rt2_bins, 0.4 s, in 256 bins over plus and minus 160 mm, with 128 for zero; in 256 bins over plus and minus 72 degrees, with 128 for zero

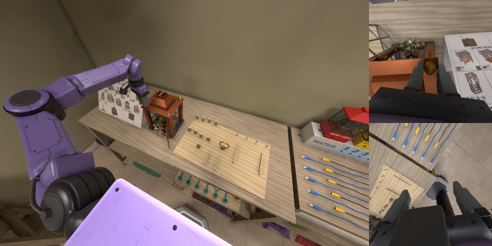R 462 -479 400, 0 0 -100, -71 -71 0, 94. L 499 477 230, 0 0 -100, 25 97 0, 30. Base. Head 26 50. Camera 119 34 693, 58 28 -77, 44 -90 0

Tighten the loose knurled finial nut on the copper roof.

0 128 128 128 128 128 128 0 128 128 126 128 128 151 174 128 128 128 128 128
